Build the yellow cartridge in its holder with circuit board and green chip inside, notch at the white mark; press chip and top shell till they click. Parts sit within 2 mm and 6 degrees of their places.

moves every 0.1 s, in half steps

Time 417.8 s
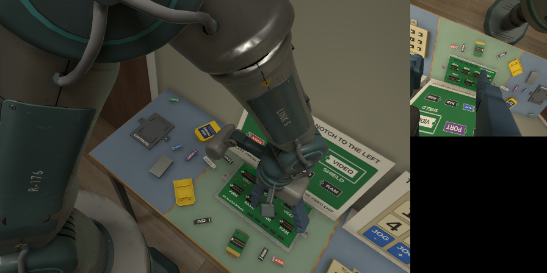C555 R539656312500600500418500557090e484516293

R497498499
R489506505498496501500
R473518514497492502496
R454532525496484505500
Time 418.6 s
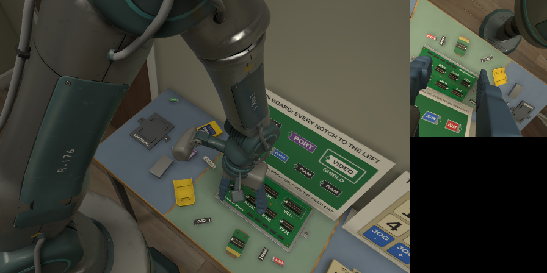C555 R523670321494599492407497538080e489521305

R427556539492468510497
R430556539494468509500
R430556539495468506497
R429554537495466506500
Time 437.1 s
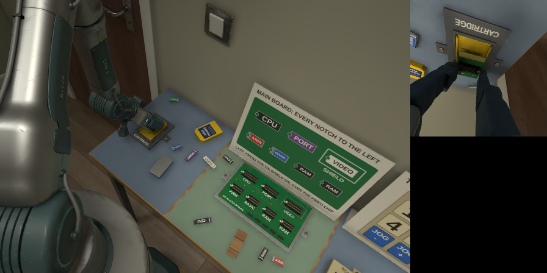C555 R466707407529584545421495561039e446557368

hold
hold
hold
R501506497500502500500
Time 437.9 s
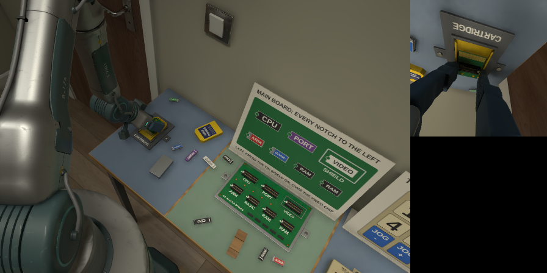C555 R466710407531584545422496562039e446561370

R501506497
R501502497
hold
hold
R501498497500500500513
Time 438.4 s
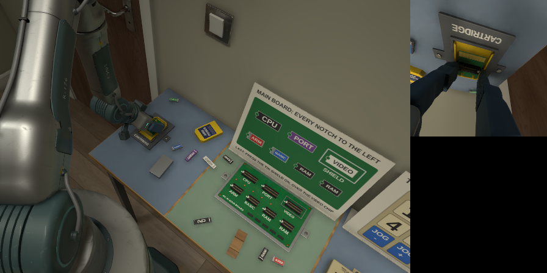C555 R466711407531584545422496562039e446562370

hold
hold
hold
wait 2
R497484499
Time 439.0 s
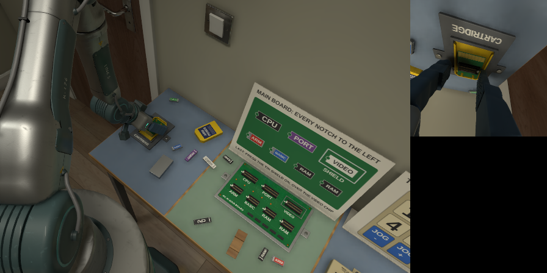C555 R466711407531584544422496562052e446562370

R497468502
R503454508494496499500
R510450515487492495500
R519464523481490494500
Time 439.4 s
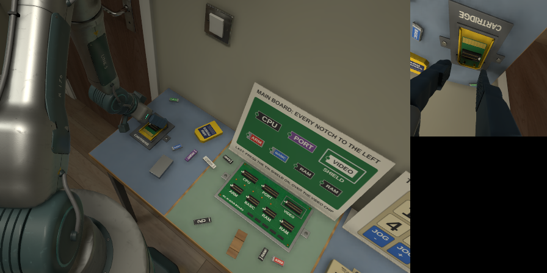C555 R467703409531585542420500560052e446553366

R521484527478488493497
R521496530477488499500
R519498531480486506500
R520500532486484512500
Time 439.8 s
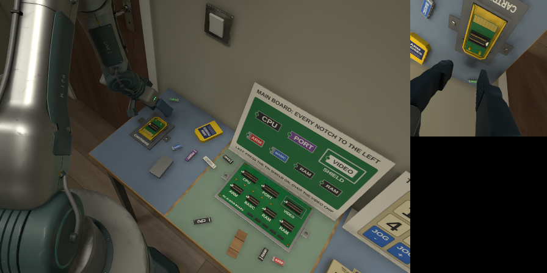C555 R471701415530590531415510552049e450552365

R520500535493480517500
R522500543499476520500
R525498546506474523496
R523500540509474520500
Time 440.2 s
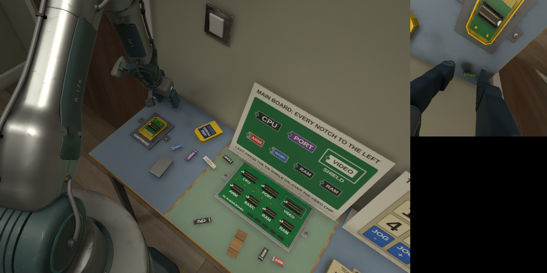C555 R476702426510594532407498536045e461554365

R520500535511476516500
R514502531514480512500
R515502529514484510500
R512506521512486506500
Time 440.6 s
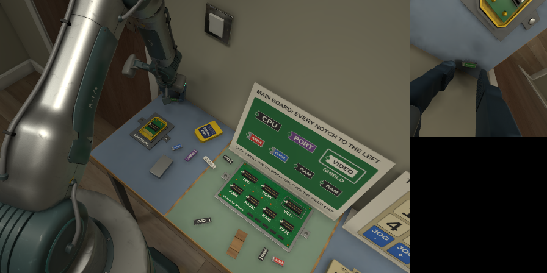C555 R479703432496592539403487522045e470559365

R508508511511490505500
R505510507
R501510502504498499500
hold
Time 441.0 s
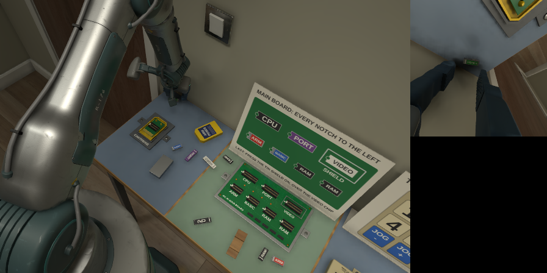C555 R481705436491589544403483515045e473562366

R499500496
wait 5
R499498496
hold
hold
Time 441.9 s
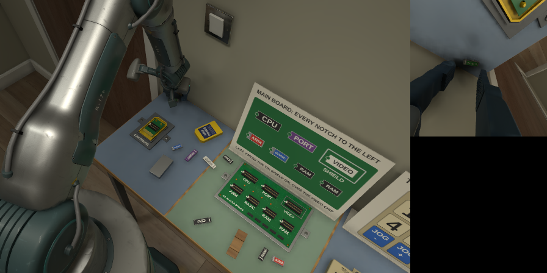C555 R481706436491589544403483514045e473563366

R495512503501506502500
R491526511503510501500
R494530512
R500522510502502499500
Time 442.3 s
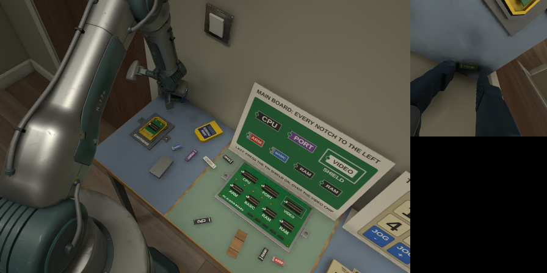C555 R479711438493589545403483519045e471567369

R501514504
R501508502
R500504500
hold
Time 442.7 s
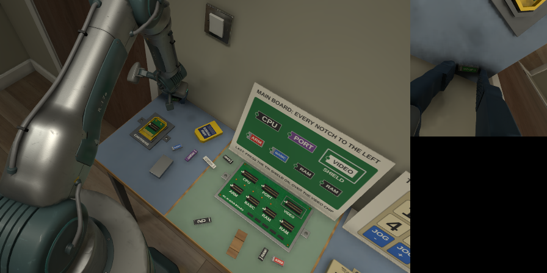C555 R479714439493589546403483519045e472570370

R499498498
R501498497500500500480
hold
hold
